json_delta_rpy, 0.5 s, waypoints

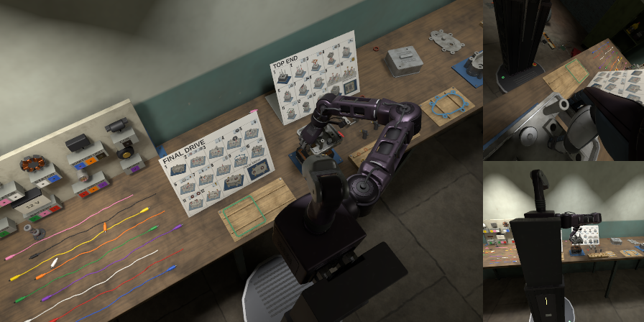R 399 -297 195, 3 -28 -96, -19 94 -28, 50, tips 11 9 104, 15 73 105, 1 71 105, -12 69 102, -26 67 91. Base. Camera -126 251 1407, 44 -19 -88, -49 -87 -5

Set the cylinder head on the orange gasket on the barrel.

{"arm": {"position": {"x": -0.2, "y": 0.8, "z": -34.0}, "rotation": {"roll": -0.4, "pitch": -0.2, "yaw": 0.0}, "grip": 0.43, "thumb": {"thumb_x": 6.4, "thumb_y": 56.4, "thumb_z": -29.8}, "index": {"index_x": 1.6, "index_y": -37.2, "index_z": -9.9}, "middle": {"middle_x": 1.6, "middle_y": -21.8, "middle_z": -5.8}, "ring": {"ring_x": 1.4, "ring_y": -10.2, "ring_z": -1.1}, "little": {"little_x": 0.2, "little_y": -1.6, "little_z": 0.1}}}
